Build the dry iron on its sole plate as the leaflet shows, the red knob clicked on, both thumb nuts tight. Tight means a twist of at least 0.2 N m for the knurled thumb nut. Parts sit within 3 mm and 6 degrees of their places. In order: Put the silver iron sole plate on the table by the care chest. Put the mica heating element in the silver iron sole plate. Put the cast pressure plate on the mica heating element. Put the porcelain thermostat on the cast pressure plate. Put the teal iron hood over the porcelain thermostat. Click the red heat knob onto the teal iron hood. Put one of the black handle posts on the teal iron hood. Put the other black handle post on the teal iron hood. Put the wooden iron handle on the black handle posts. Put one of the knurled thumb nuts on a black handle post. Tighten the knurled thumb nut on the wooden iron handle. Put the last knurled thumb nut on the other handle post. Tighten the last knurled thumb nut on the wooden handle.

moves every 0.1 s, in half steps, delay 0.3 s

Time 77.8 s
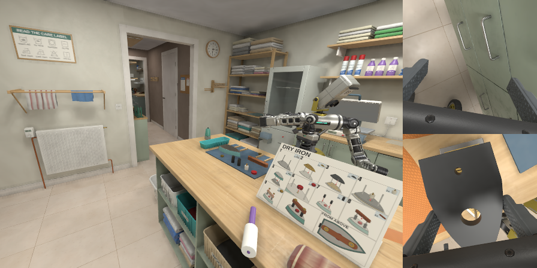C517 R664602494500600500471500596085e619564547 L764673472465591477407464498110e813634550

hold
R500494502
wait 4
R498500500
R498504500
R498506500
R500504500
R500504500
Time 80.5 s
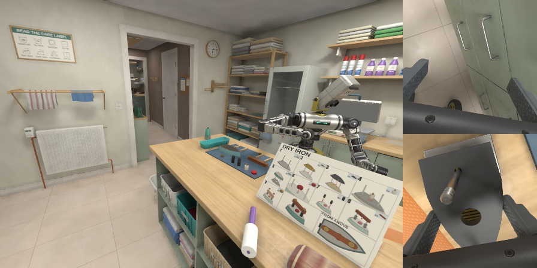C517 R663627494500600500470500596085e618573550 L764673472465591477407464498110e814634550

hold
R500500502
R500502502500500500500
hold
hold
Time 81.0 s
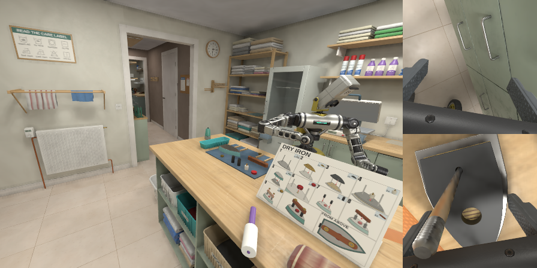C517 R664632494500600500471500596100e618575550 L765673472465591477407464498110e814634550

R500492502
R500474502
R500446500
R500416500
R500394500
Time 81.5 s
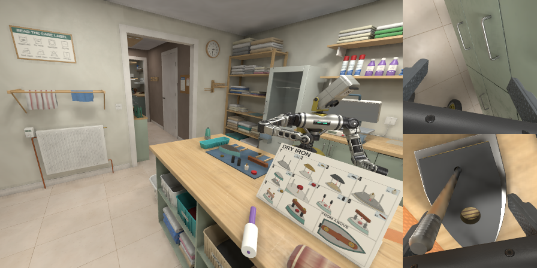C517 R664632494500600500470500596100e618575550 L765673472465591477407464498110e814634550

R500384500
R492392500
R478408501
R452436503500500500460e489468520
R418470504500500500460
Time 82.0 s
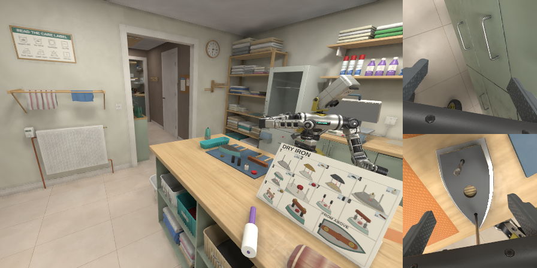C517 R663607494500600500471500596100e618567549 L765673472465591477407464498110e814634550

R394494505502502500460
R386508505502502500477
R386516505
R386522505
R386528505
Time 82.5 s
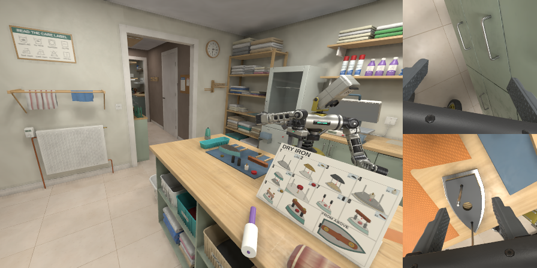C517 R645596495500600500471500596060e614562555 L764673472465591477407464498110e814634550

R388536505498502502500
R390540503
R392542503
R392542503500502500500e498504504
R392542505e500502494
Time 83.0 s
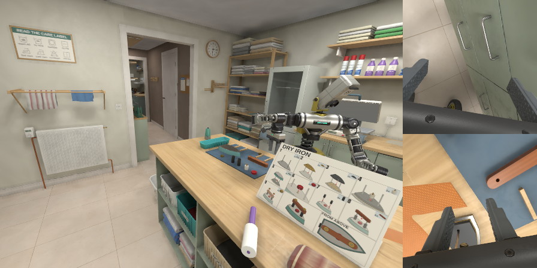C517 R614603496500600500472500596045e610565565 L765673472465591477407464498110e814634550

R402542503e504504486
R418544502
R438542500
R460536499
R478526497
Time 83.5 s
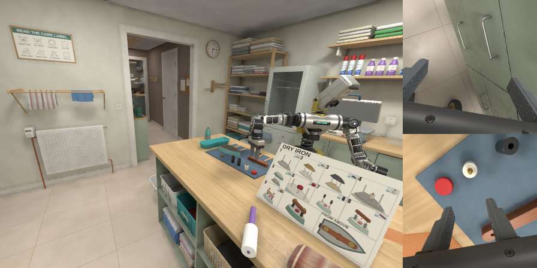C517 R587614497501600500473500596045e610566565 L764673472465591477407464498110e814634550

R492512498
R498502500500502502500
hold
hold
R500510498
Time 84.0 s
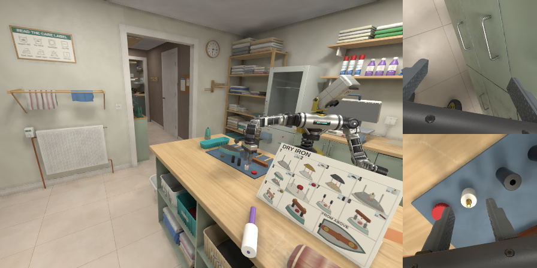C517 R579621497500600500473500596045e612569561 L765673472465591477407464498110e814634550

R500518496
R500524496
R500524498
R500524500
R500522500
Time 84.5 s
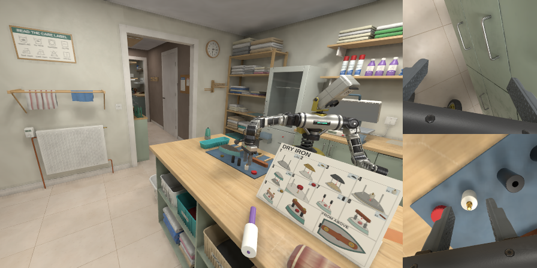C517 R579624497500600500474500596045e612569561 L765673472465591477407464498110e814634550

R500520498
R500520498
R500512500
hold
hold
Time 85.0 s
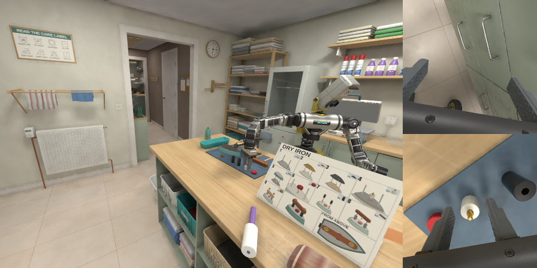C517 R579630496500600500474500596045e612572561 L765673472465591477407464498110e814634550

R500500500500500500464
hold
hold
hold
hold
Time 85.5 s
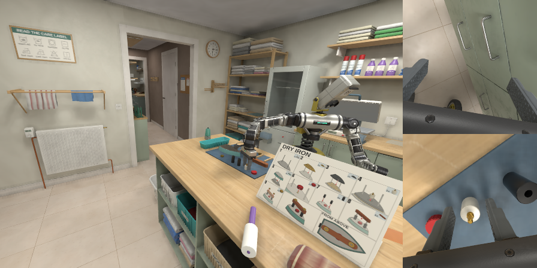C517 R579631497500600500474500596027e612572561 L765673472465591477407464498110e814634550

hold
R500482500
R502462500
R506430500
R514410500
R542412499
R572432498500498500500e491476524 Le500500502
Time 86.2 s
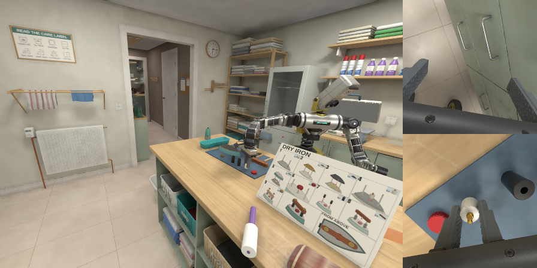C517 R579627497500600500474500596024e612571561 L764673472465591477407464498110e814634550

R596450497
R606460499
R610466497
R610466497502498498500
R612466495
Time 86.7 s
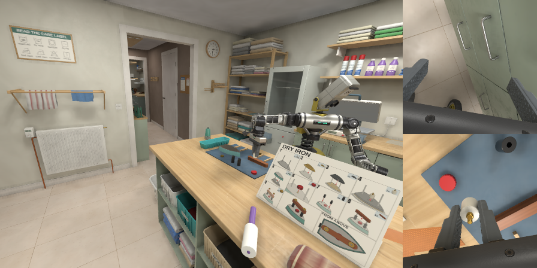C517 R593607496499600499473500596024e610565566 L765673472465591477407464498110e813634550

R612466495500498498500e507488482
R614470495e511486472
R614472497e513486468
R614480497
R614484495500498500500
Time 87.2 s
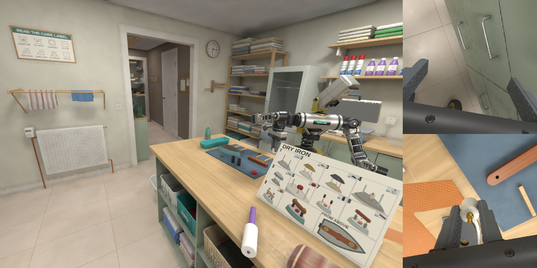C517 R622598496499600500472500596024e610563564 L765673472465591477407464498110e813634550

R614494495e525478453
R610502495e527480453
R584520498500500498500e521494465
R556544500
R526564499
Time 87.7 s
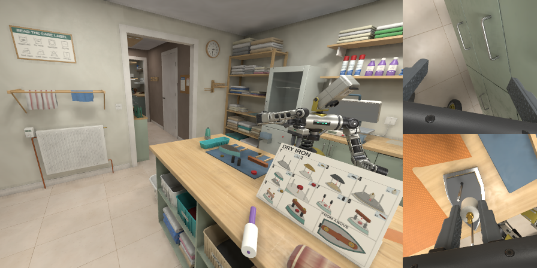C517 R652593495499600500471500596024e616559553 L764673472465591477407464498110e813634550

R510576498
R500582500
R498582500
R498572500
R500560500
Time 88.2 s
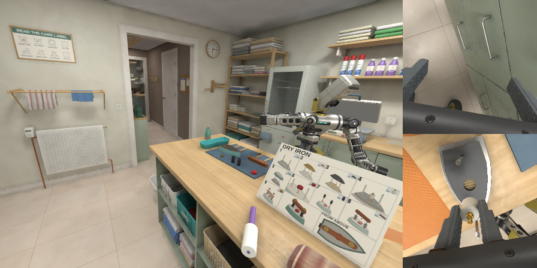C517 R665606494500600500471500596024e618563548 L765673472465591477407464498110e813634550

R500538500
R500520500
hold
hold
hold
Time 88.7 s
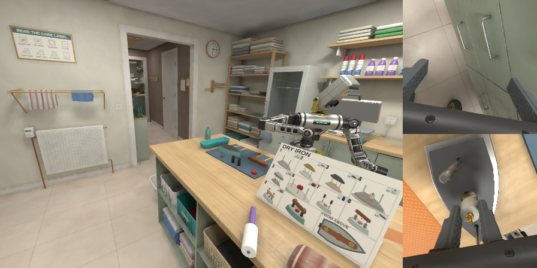C517 R665623494500600500471500596024e618570549 L764673472465591477407464498110e813634550

R500502500
R498506500
R498508500
R498508500
R500510498
R500510498
